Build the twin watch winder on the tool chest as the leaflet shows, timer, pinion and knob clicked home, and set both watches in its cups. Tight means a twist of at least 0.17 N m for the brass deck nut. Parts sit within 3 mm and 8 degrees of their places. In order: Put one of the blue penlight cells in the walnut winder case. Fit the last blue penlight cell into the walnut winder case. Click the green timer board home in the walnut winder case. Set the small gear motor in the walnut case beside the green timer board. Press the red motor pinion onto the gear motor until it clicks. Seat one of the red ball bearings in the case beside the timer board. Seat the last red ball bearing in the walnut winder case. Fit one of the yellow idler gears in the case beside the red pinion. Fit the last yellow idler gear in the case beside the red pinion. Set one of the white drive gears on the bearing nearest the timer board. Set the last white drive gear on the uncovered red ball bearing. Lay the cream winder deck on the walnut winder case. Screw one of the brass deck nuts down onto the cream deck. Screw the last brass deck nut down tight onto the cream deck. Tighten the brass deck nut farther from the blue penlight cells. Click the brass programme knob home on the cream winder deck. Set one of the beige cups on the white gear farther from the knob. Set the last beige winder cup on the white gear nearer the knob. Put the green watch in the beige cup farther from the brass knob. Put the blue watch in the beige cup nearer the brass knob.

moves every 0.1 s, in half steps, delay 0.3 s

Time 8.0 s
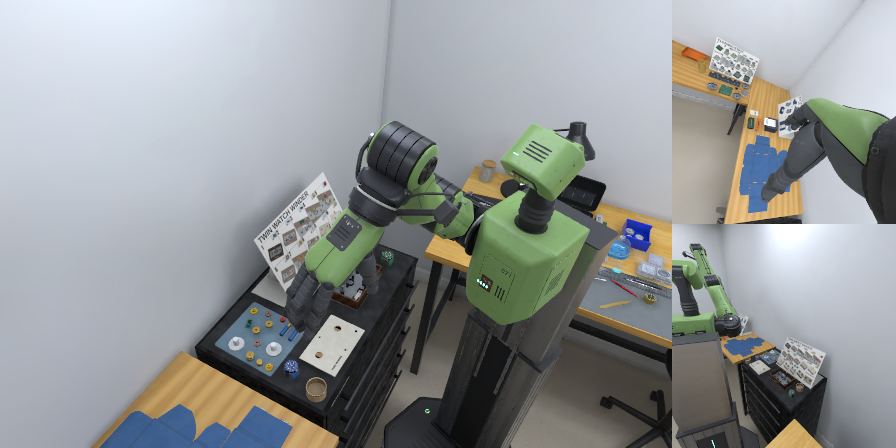C540 R502625361500600500422500437096t515488623i521606624m504606625r487607622e543628424

hold
E497501
E478508
E448520
E418531
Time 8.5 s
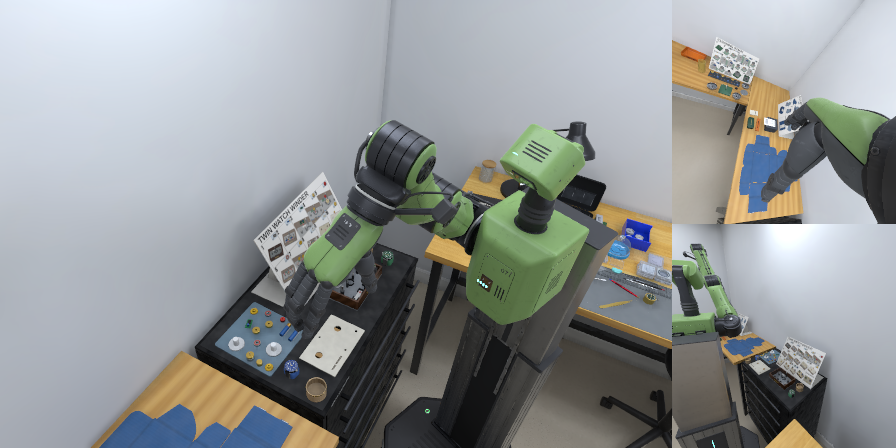C540 R502625361500600500422500437096t515488623i521606624m504606625r487607622e542628424

E401537
E406535
E433525
hold
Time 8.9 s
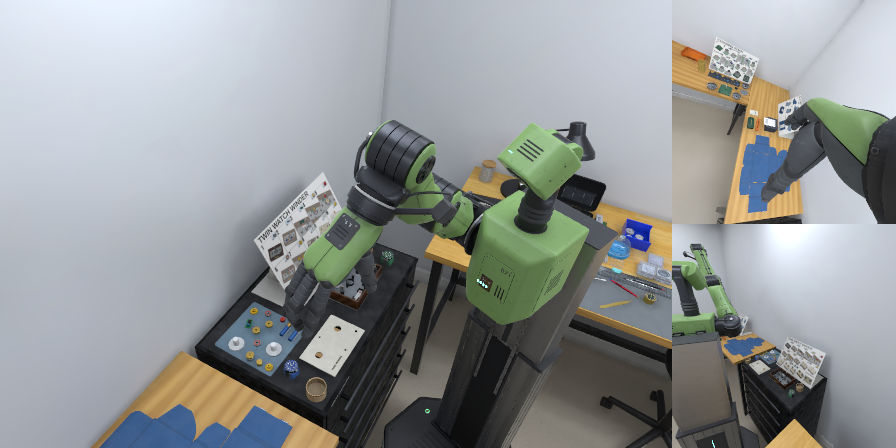C540 R502625361500600500422500437096t515488623i521606624m504606625r487607622e542628424

hold
hold
hold
hold
